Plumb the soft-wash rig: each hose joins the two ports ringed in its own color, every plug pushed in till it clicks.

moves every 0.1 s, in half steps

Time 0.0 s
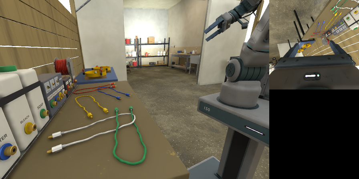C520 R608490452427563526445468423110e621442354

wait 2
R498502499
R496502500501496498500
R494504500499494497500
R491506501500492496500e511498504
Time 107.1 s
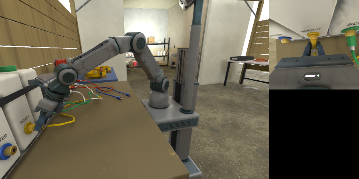C520 R403575351450584477479513597021e499496415

R503500503501500498500
hold
R506500502
R506500502
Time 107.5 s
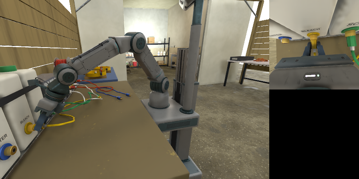C520 R403575351450584477478513597021e499496415

R506500502503500499521
hold
hold
R499498502500502500500
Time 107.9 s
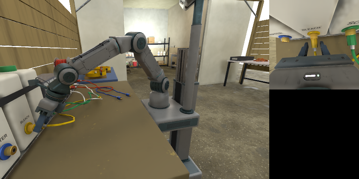C520 R404575350451584478478513597042e499496415

R503488503
R515470506
R530450510500494500500
R542442513500482500500
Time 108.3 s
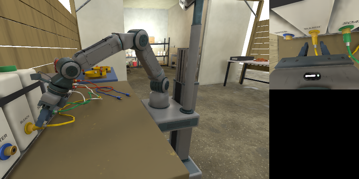C520 R408568352451584477476513596042e502493417

R546450525502470501500
R541468544502462501500
R533484558502460501500
R525494566504460501500
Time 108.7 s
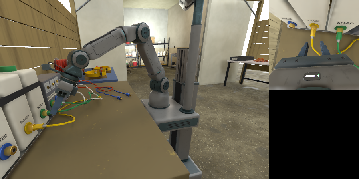C520 R415562361458584466452511587042e506484431

R523496567504458501500
R523498567504458501500
R522498569502458501500
R522500569502458501500
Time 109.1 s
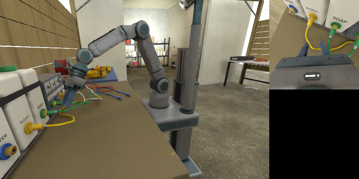C520 R420561374468584457429509570042e506479446

R520500568502458501500
R519500570503458503500
R522500569503458503500
R521500571501458503500
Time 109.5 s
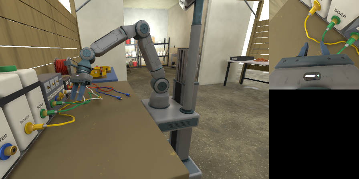C520 R424561389480585451412507547042e508477456

R521502571502458501500
R519502570501458503500
R521504571501458503500
R521504573501460503500
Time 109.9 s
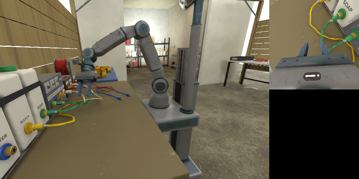C520 R429562403493584447402505520042e509476462

R521506573501460503500
R519508570501458503500
R521512571501458503500
R519514572501458503500
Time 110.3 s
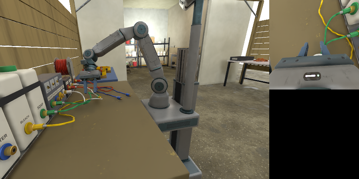C520 R433563418507585447400503492042e508477467

R519520570499460502500
R519528566499460502500
R518538559499460502500
R514542546499462502500
